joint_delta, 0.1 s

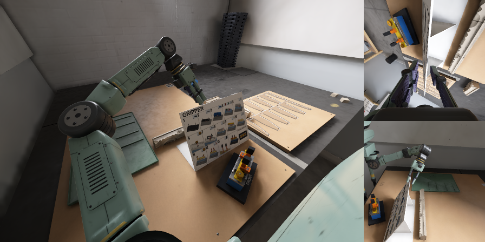R joints -11 107 74 74 45 91 9, 633 -379 298, -39 -45 -80, 89 2 -45, 28. Torso joints 606. Base. Camera 230 -45 576, 67 -41 -62, -52 -86 0

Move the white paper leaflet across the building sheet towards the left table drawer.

R551480509452506470504500
